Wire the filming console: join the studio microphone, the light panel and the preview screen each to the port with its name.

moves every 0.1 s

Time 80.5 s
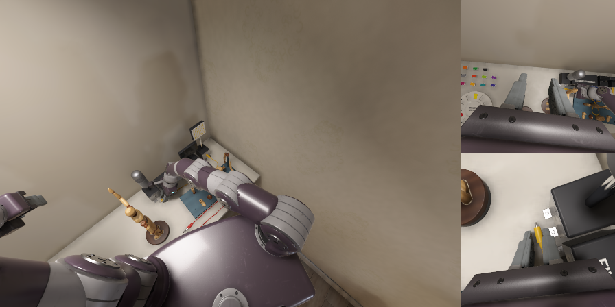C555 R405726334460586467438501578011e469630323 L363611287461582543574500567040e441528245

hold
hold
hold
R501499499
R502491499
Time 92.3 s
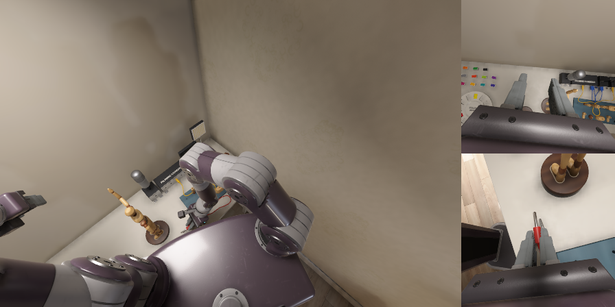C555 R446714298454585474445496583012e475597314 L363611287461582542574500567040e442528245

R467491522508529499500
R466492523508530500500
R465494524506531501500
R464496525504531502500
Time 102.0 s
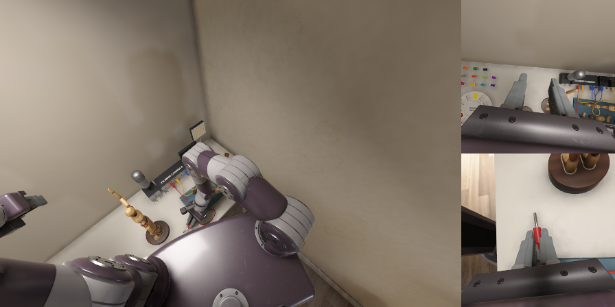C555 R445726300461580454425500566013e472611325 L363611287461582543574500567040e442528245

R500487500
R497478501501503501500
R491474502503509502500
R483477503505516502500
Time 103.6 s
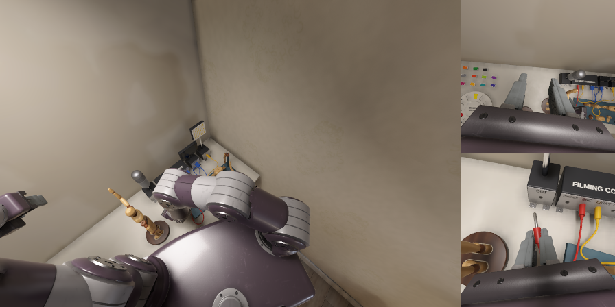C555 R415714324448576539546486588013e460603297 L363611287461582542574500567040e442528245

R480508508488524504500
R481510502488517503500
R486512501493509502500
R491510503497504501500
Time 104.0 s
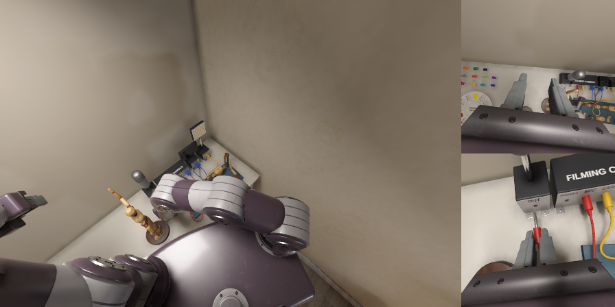C555 R407719326456580541567499574013e457608296 L363611287461582543574500567040e442528245

R495505504
R497500503
hold
hold
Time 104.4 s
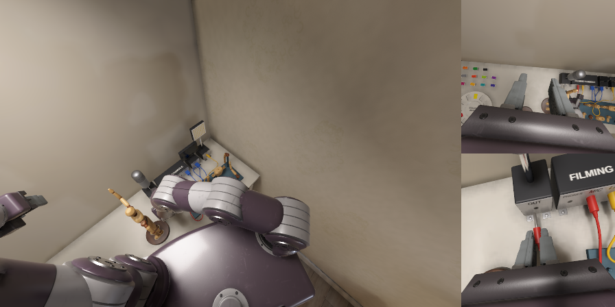C555 R405720327456580541568500573013e457610297 L363611287461582543574500567040e442528245

hold
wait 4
R502498503
R502497505
R500497505
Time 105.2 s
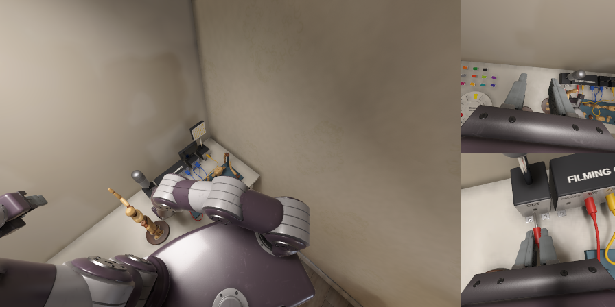C555 R405720328456580541568500573013e457610298 L363611287461582543574500567040e442528245

R499499504
R497499504
R496499504
R496499504
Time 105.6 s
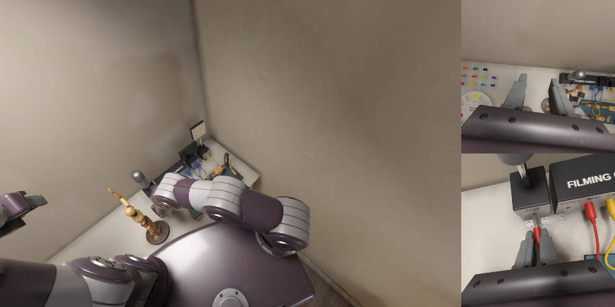C555 R404720330456580541568500573013e457610299 L363611287461582543574500567040e442528245

R494498506
R497499504
hold
hold
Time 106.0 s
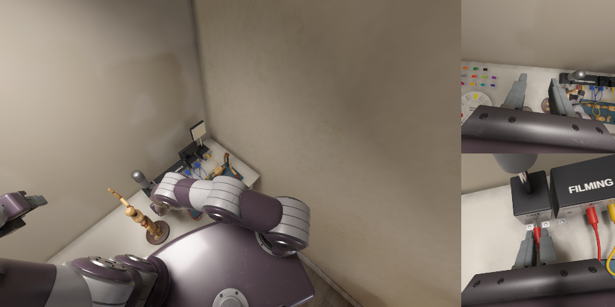C555 R402720331456580541568500573013e457611299 L363611287461582543574500567040e442528245

R497499504
R493499507
R491498509
R491498510
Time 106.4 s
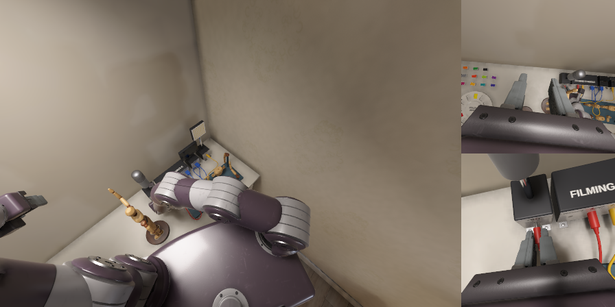C555 R400720333456580540568500573013e456612301 L363611287461582543574500567040e442528245

R489498511
R488498513
R491498510
hold
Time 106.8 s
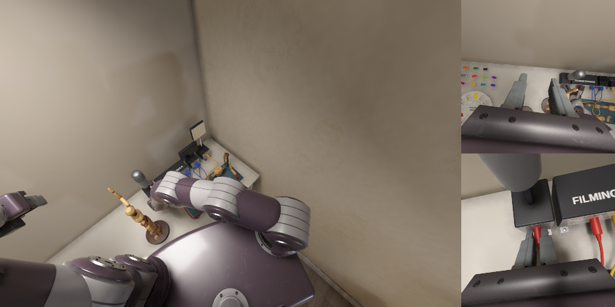C554 R398720335457581539568500574013e456613302 L362611288461582543574500567040e441528246

R494497507502500502500
hold
hold
R498497504
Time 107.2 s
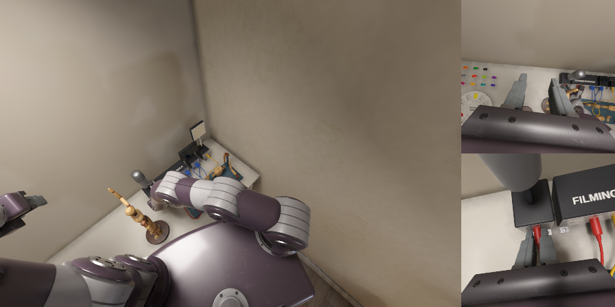C554 R398720335457581539568500574013e456613302 L363611288461582543574500567040e441528246

R501497500
R502498499
hold
hold
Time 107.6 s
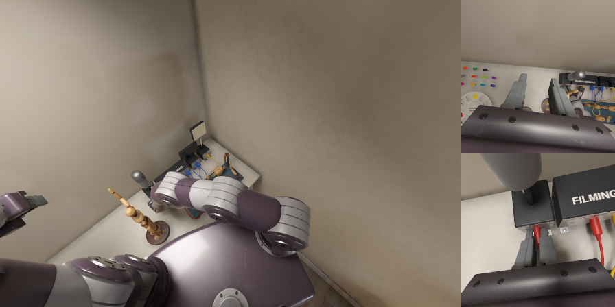C555 R399720334456580540568500574013e457613301 L363611287462582542574500567040e443528245

hold
R501498500
R501498501500500500511
hold
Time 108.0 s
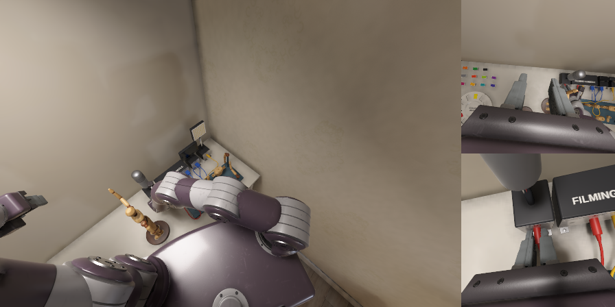C555 R399720335456580540568500574017e457613301 L363611287461582543574500567040e442528245

hold
hold
R501498499
R503491498
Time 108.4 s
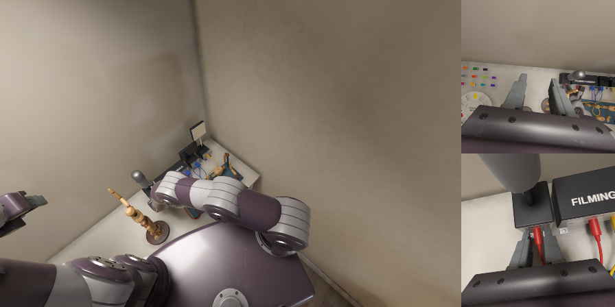C555 R399719335456580540568500574024e457613301 L363611287461582543574500567040e442528245

R506481496501500500509
R513471495502498498500
R520464495503496496507
R531460499504496495500
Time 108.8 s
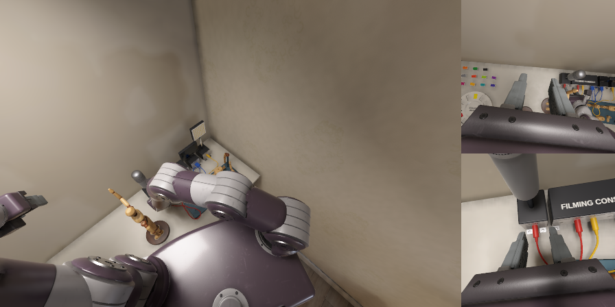C555 R405706333457580541565495576040e458600300 L363611287462582543574500567040e442528245

R541459503505496494500
R547462509505496494500e516453508 Le499501500
R550466513504497495500
R551468515503498496500
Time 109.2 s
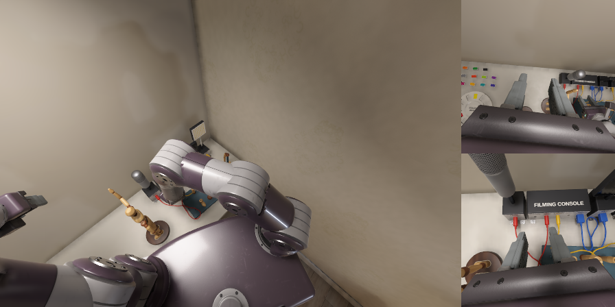C555 R424691337460580544560486579040e465580303 L363611287462582543574500567040e442529245

R551469516503498496500
R548471515503498496500
R543474513503499497500
R533480509502499497500
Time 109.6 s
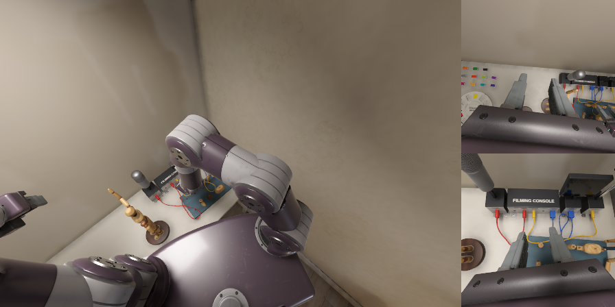C555 R442679342462580546557481580040e477566307 L363611287462582543574500567040e442529245

R523486506502499498500
R513494503
R505498501
hold
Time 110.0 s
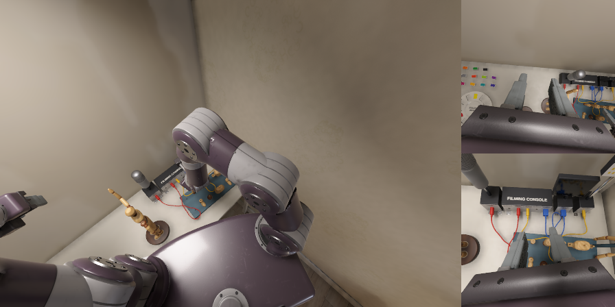C555 R446677343462580547556479580040e481563309 L363611287461582543574500567040e442529245

hold
hold
hold
hold
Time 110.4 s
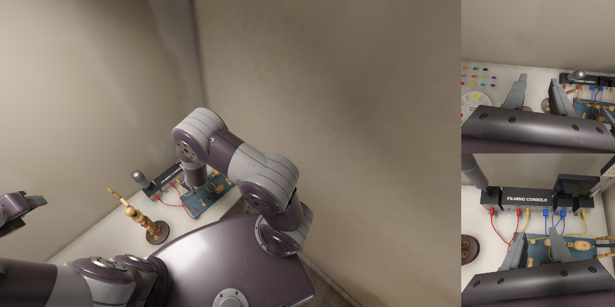C555 R446677343462580547556479580040e481563308 L363611287461582543574500567040e442529245

hold
hold
hold
hold
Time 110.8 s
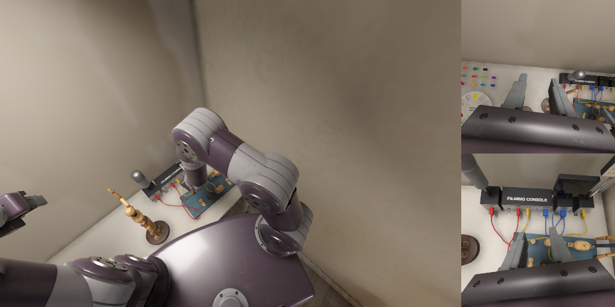C555 R446677343462580547556479580040e481563308 L363611287461582543574500567040e442529245

done
